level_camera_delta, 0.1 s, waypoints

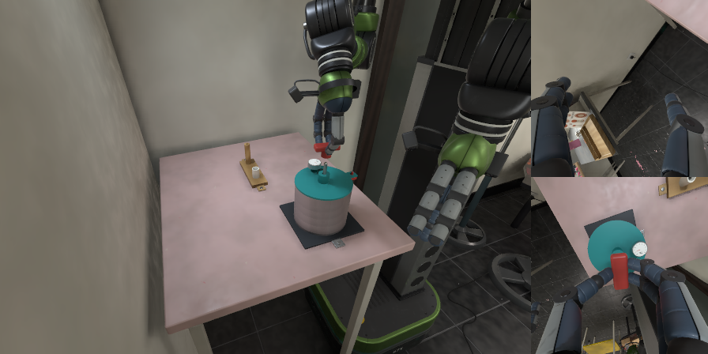R 123 271 502, 0 100 7, -12 -7 99, 15, tips 0 -15 143, 12 17 146, -12 17 146. L 219 283 263, -46 74 -49, 48 67 57, 126, tips 0 75 145, 12 -74 147, -12 -74 147. Camera 486, -2 57 82, 100 3 0

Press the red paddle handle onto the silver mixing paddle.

R503503500500500500485t500527486i500473487m500473487 L500500499500500500500
